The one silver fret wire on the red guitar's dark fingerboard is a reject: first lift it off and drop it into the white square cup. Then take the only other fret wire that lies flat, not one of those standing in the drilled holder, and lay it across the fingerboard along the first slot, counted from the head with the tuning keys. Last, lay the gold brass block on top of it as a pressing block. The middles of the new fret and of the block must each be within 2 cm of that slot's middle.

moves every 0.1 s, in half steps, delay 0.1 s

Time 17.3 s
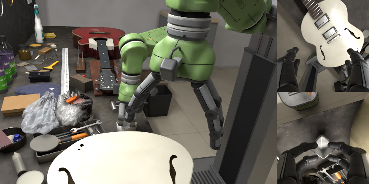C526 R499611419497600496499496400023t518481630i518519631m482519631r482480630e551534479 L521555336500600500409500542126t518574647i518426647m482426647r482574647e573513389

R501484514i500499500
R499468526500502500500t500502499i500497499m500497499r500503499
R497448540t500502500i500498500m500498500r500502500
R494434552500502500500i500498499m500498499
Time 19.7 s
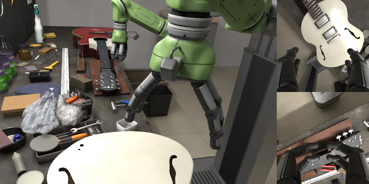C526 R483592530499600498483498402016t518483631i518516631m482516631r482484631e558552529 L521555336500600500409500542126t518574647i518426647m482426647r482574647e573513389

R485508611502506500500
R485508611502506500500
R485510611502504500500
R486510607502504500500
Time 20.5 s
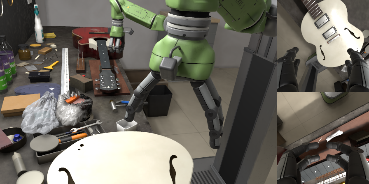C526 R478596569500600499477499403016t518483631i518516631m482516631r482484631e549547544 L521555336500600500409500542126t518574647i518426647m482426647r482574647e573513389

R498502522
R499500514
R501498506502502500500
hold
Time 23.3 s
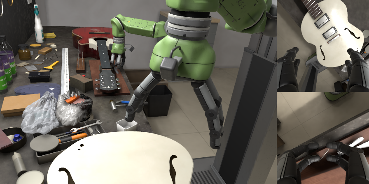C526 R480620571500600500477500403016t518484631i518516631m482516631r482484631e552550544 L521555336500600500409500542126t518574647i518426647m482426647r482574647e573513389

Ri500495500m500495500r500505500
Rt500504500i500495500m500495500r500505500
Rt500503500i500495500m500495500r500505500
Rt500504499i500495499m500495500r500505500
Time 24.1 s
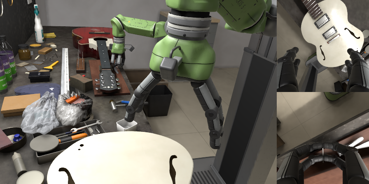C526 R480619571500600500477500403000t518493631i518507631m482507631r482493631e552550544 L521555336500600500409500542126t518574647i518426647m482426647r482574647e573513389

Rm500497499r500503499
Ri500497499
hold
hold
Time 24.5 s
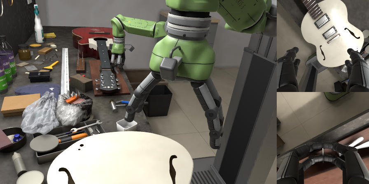C526 R480620571500600500477500403000t518493631i518506631m482506631r482494631e552550544 L521555336500600500409500542126t518574647i518426647m482426647r482574647e573513389

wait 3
Rm500498499r500501499
hold
hold
R502490502m500499499
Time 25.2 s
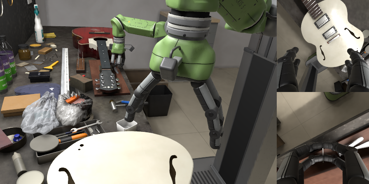C526 R480620571500600500477500403000t518493631i518506631m482506631r482494630e552550544 L521555336500600500409500542126t518574647i518426647m482426647r482574647e573513389

R502478502
R500460500
R502450498
R502448500
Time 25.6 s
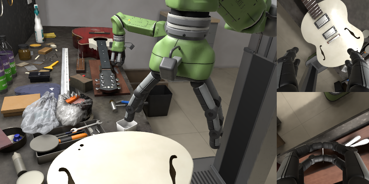C526 R480614571500600500477500403000t518493631i518506631m482506630r482494630e552550544 L521555336500600500409500542126t518574647i518426647m482426647r482574647e573513389

R502458500r500501499
R500476500
R502490500
hold
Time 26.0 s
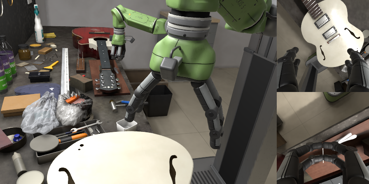C526 R480607571500600500477500403000t518493631i518506631m482506630r482494630e552550544 L521555336500600500409500542126t518574647i518426647m482426647r482574647e573513389

hold
R502500500
hold
Rm500500499r500500499
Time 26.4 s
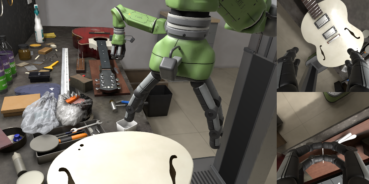C526 R480607571500600500477500403000t518493631i518506631m482506630r482494630e552549544 L521555336500600500409500542126t518574647i518426647m482426647r482574647e573513389

hold
hold
hold
R501482496500498502500
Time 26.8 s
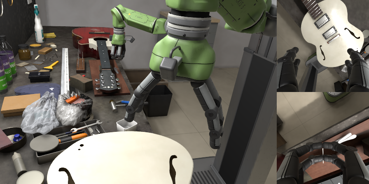C526 R480607571500600500477500403000t518493631i518506631m482507630r482494629e552549544 L521555336500600500409500542126t518574647i518426647m482426647r482574647e573513389

R500462488500496502500
R497440473499490504500
R495430458499486506500r500501500
R492442435496478509500m500499500
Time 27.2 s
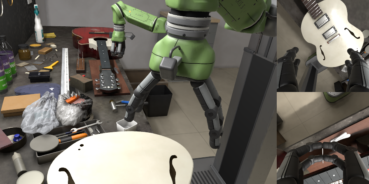C526 R479599568498600500482499402000t518493631i518506631m482507630r482493629e553549542 L521555336500600500409500542126t518574647i518426647m482426647r482574647e573513389

R488464412496470511500
R484486399497464514500m500498500r500502500
R484498397499464514500
R484506399499464514500m500498499
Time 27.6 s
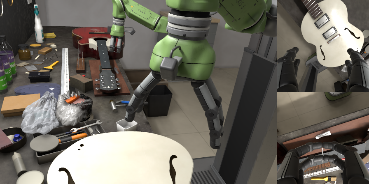C526 R476592550489599497503498400000t518493631i518506631m482507630r482493630e556551535 L521555336500600500409500542126t518574647i518426647m482426647r482574647e573513389

R486506402499466516500
R488512412499470514500m500498499
R490518431500476512500r500502499
R495530460499484508500
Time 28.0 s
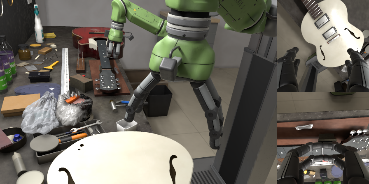C526 R472594530481598495526500403000t518493631i518506631m482507630r482493630e559554530 L521555336500600500409500542126t518574647i518426647m482426647r482574647e573513389

R499538486499494504500m500497499r500503499
R502534500
R502524502r500502499
Rt500499499i500501499m500500499r500499500
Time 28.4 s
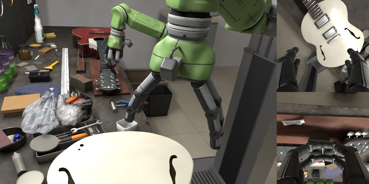C526 R472601527479597494530500405000t518493631i518506631m482507630r482494630e561555529 L521555336500600500409500542126t518574647i518426647m482426647r482574647e573513389

R504510503t500495500i500506500m500505500r500494501
Rt500492501i500510500m500509501r500491502
Rt500493500r500490502
R502500502m500507501r500490502
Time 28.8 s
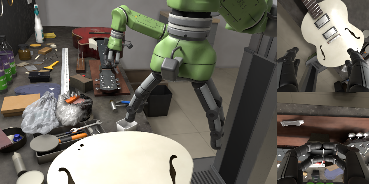C526 R472602527479597493530500405009t518487631i518512631m482511630r482490629e561555529 L521555336500600500409500542126t518574647i518426647m482426647r482574647e573513389

Rm500505501r500491503
Rm500505501r500492503
hold
Rm500502501
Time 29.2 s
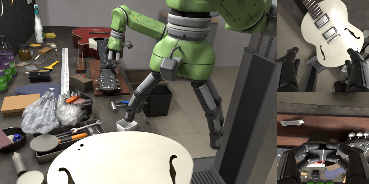C526 R472602527478597493530500405016t518484630i518516631m482517630r482483630e561555529 L521555336500600500409500542126t518574647i518426647m482426647r482574647e573513389

Rr500496503 L502498502
hold
Rm500500501
R501500504r500497503
R499490504m500499500
R497476504m500499500
R496460501r500500501
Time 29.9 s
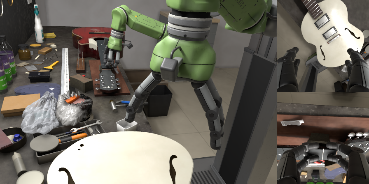C526 R471601527479597494530500405016t518484630i518516631m482518631r482481632e560555529 L521555336500600500409500542126t518574647i518426647m482426647r482574647e573513389

R496452499m500499500r500503499
R498456500r500504498
R498466500
hold
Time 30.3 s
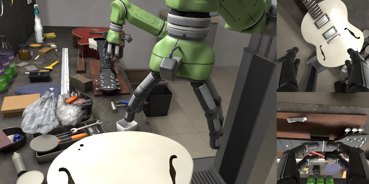C526 R471592527479597493530500405016t518484630i518516631m482517631r482483631e558553529 L521555336500600500409500542126t518574647i518426647m482426647r482574647e573513389

R500492502
hold
hold
hold
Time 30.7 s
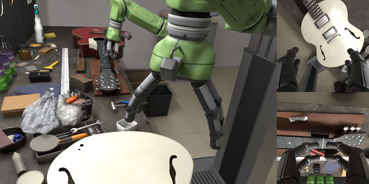C526 R470591527479597493530500405016t518484630i518516631m482516631r482484631e557552529 L521555336500600500409500542126t518574647i518426647m482426647r482574647e573513389

hold
Rt500498503i500503502m500502502r500498502
Rt500486511i500514511m500514511r500486511
Rt500465518i500535518m500535518r500465518
Rt500453514i500548514m500547514r500452514
Rt500460506i500544505m500543505r500456505
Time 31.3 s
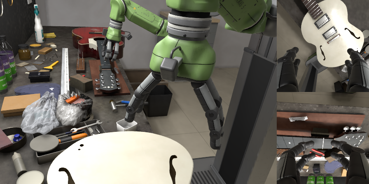C526 R470591526479597493530500405077t518453648i518546648m482546648r482454648e557552529 L521555336500600500409500542126t518574647i518426647m482426647r482574647e573513389

Rt500474498i500528498m500528498r500472498
Rt500487498r500487498
Ri500505499
hold
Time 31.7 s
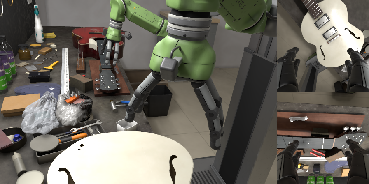C526 R470591526479597493530500405126t518426647i518573646m482574647r482426647e557552529 L521555336500600500409500542126t518574647i518426647m482426647r482574647e573513389

hold
R484500501500504502500t500511500i500493500m500494500r500506500
R465500502499508504500t500513500i500488500m500489500r500511500
R443498502499510508500i500488500m500488500r500511500
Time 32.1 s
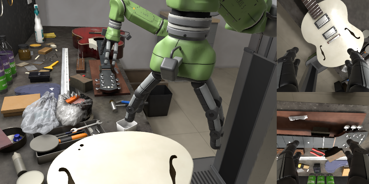C526 R467591526478597494527500404117t518435647i518568647m482568647r482432647e555552529 L521555336500600500409500542126t518574647i518426647m482426647r482574647e573513389

R433500502496514509500t500507499i500489499m500489499r500510499
R426504503496516509500t500506500i500489500m500489500r500511500
R428512503498514510500t500505500i500488500m500489500r500511500
R441526501499510508500t500505500i500488500m500488500r500512500
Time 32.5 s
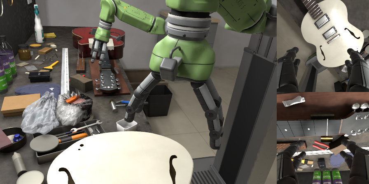C526 R452592527472596494518500402095t518443647i518554647m482554647r482445647e546547529 L521555336500600500409500542126t518574647i518426647m482426647r482574647e573513389

R457538500499508508500t500506500i500495500m500495500r500510500
R475540502t500507500i500495500m500495500r500504500
R487534502t500508500m500497500r500503500
R496524501500502502500t500499500i500495500m500495500r500504500
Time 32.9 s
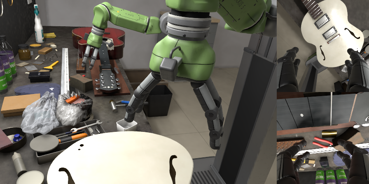C526 R445600526469595495515499401080t518451647i518547647m482547647r482453647e542545529 L521555336500600500409500542126t518574647i518426647m482426647r482574647e573513389

R500514502t500498500i500494500m500494500r500506500
Rt500502500i500499500m500499500r500501500
Rt500504500i500498500m500497500r500502500
Rt500505500i500503500m500502500r500498500
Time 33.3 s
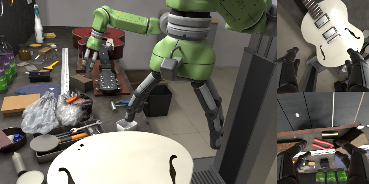C526 R445602526468595495514499401075t518452647i518543647m482543647r482457647e542546529 L521555336500600500409500542126t518574647i518426647m482426647r482574647e573513389

Ri500502500
hold
Rt500501500
hold
R502498502
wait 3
R502514502
R500528502500500498500
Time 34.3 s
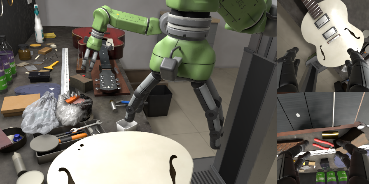C526 R445602527468595495514500401074t518455647i518545647m482545647r482456647e542546529 L521555336500600500409500542126t518574647i518426647m482426647r482574647e573513389

R502540502
R500542500
R499538494
R496526487
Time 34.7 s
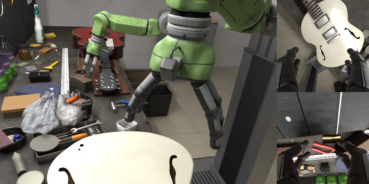C526 R444610527469595495514500401074t518455647i518545647m482545647r482456647e541545529 L521555336500600500409500542126t518574647i518426647m482426647r482574647e573513389

R493514482
R491504480
R494502479
R494500479
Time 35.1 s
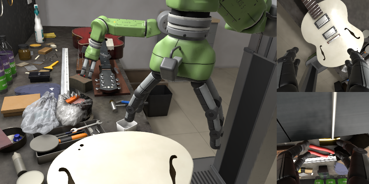C526 R443613523469595495514500401074t518455647i518545647m482545647r482456647e539544527 L521555336500600500409500542126t518574647i518426647m482426647r482574647e573513389

R495500485
R496500489m500501500
R499506496
R502514498
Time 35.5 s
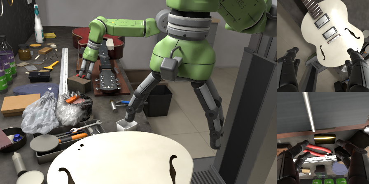C526 R441613520469595495514499401074t518455647i518545647m482545647r482456647e537542526 L521555336500600500409500542126t518574647i518426647m482426647r482574647e573513389

R502518500
R502516500
R502510500
hold
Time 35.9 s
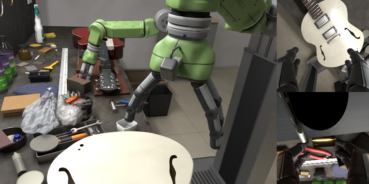C526 R441617519469595495514499401074t518455647i518545646m482545647r482456647e536542526 L521555336500600500409500542126t518574647i518426647m482426647r482574647e573513389

hold
hold
Rt500503500i500497500m500498500r500503500
Rt500505500i500495500m500495500r500505500
hold
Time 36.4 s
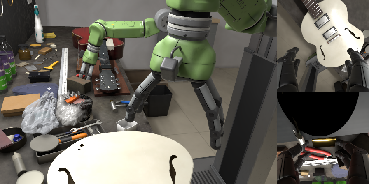C526 R441617519469595495514499401073t518456647i518544646m482543647r482457647e536542526 L521555336500600500409500542126t518574647i518426647m482426647r482574647e573513389

Rt500505500i500495500m500495500r500505500
Rt500505500i500495500m500495500r500505500
Rt500505500m500495500r500505500
Rt500505500i500495501m500495500r500505500
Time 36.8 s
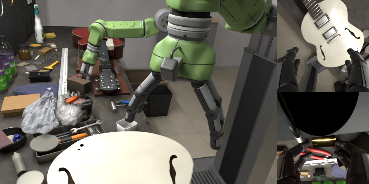C526 R441617519469595495514500401066t518459647i518542646m482537647r482462647e536542526 L521555336500600500409500542126t518574647i518426647m482426647r482574647e573513389

Rt500505500m500495500r500505500
Rt500505500i500495501m500495500r500505500
Rt500505500i500495500m500495500r500505500
Rt500505500m500495500r500506500
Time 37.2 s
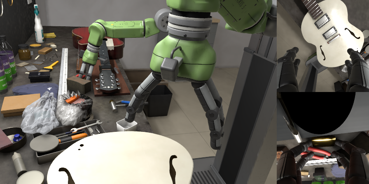C526 R441617519469595495514499401061t518464647i518541647m482532647r482467647e536542526 L521555336500600500409500542126t518574647i518426647m482426647r482574647e573513389

R503504505502500500500t500501500i500500499m500495500r500506500
Rm500495500r500506500
Rm500495500r500506500
Rt500499500m500495500r500506500
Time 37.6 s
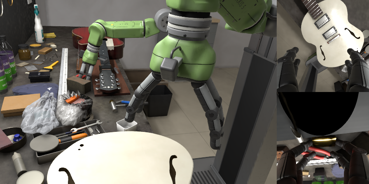C526 R441617519469595496514500401061t518465647i518542646m482526647r482473647e536542526 L521555336500600500409500542126t518574647i518426647m482426647r482574647e573513389

Ri500500501m500495500r500506500
Rm500495500r500506500
Rm500495500r500506500
Rm500495500r500506500
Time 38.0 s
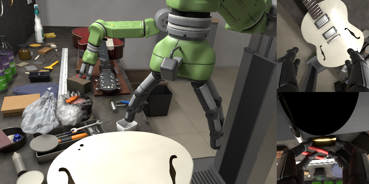C526 R441617519469595496514500401061t518465647i518542646m482521647r482479647e536542526 L521555336500600500409500542126t518574647i518426647m482426647r482574647e573513389

Rm500495500r500507499
Rm500495500r500507499
Rm500495500r500507499
Rm500495500
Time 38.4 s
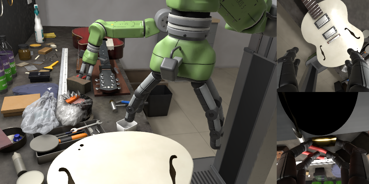C526 R441617520469595495514500401062t518465647i518542646m482515647r482485647e536542526 L521555336500600500409500542126t518574647i518426647m482426647r482574647e573513389

Rm500495500r500506500
Rm500494500r500505500
Rm500494500r500506500
Rm500494500r500506500
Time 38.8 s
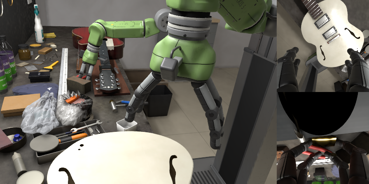C526 R441617520469595495514500401062t518465647i518542647m482510647r482490647e536542526 L521555336500600500409500542126t518574647i518426647m482426647r482574647e573513389

Rt500501500i500499500m500498499r500503499
Rt500508499i500489499m500490496r500511495
Rt500515497i500479497m500482491r500520490
Rt500518495i500473495m500479488r500523487
Rt500516496i500473495
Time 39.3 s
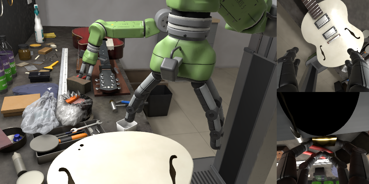C526 R441617519469595495514500401057t518468646i518541646m482505646r482494646e536542526 L521555336500600500409500542126t518574647i518426647m482426647r482574647e573513389

Rt500516496i500471495m500479489r500522488
Ri500472495
hold
R506502503
R506492503
R506478503502498500500
R503454505502490500500t500514497i500476496m500483491r500519491
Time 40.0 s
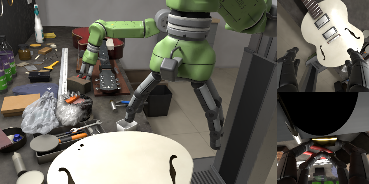C526 R441616519469595496514500401056t518468646i518540646m482504645r482494646e537543526 L521555336500600500409500542126t518574647i518426647m482426647r482574647e573513389

R506436503502484498500t500513497i500479497m500485492r500517492
R509416504503476496500t500511497i500482497m500487493r500515493
R512406502503470494500t500513497i500479497m500485492r500517491
R511402504503466494500t500515497i500477496m500482491r500519490
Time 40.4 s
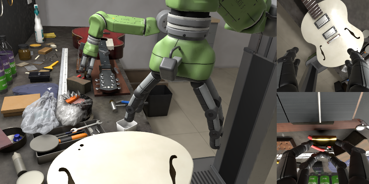C526 R443603520471595493526501404057t518467647i518540646m482505646r482494646e538542527 L521555336500600500409500542126t518574647i518426647m482426647r482574647e573513389

R513410505503466492500t500517496i500474495m500480489r500521488
R515432505503464492500i500473494m500479488r500522487
R518454503503464494500
R522476504503464494500r500522488
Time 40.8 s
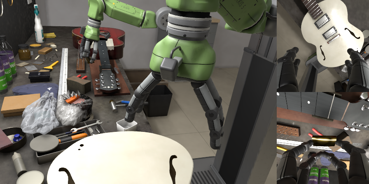C526 R445587520477597489549502413056t518468647i518540646m482504645r482494646e536539528 L521555336500600500409500542126t518574647i518426647m482426647r482574647e573513389

R524488504501464496500
R524496504501462496500
R524496504501462496500
R524496504499462496500
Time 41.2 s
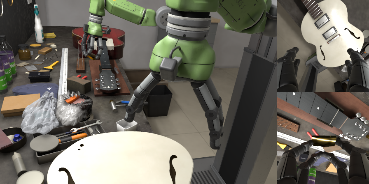C526 R450585520483597485570502429056t518468647i518540646m482504645r482494646e537539529 L521555336500600500409500542126t518574647i518426647m482426647r482574647e573513389

R524498504499464496500
R524498504498464498500
R524498504498462498500
R523496506498462500500
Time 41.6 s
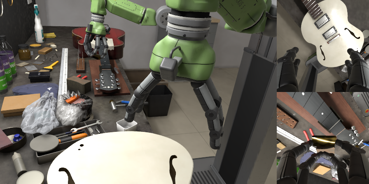C526 R454585521489598481586499449056t518468647i518540646m482504645r482494646e537539531 L521555336500600500409500542126t518574647i518426647m482426647r482574647e573513389

R523496506496464499500
R526496505496464499500
R524496502496462499500
R524498504496462499500
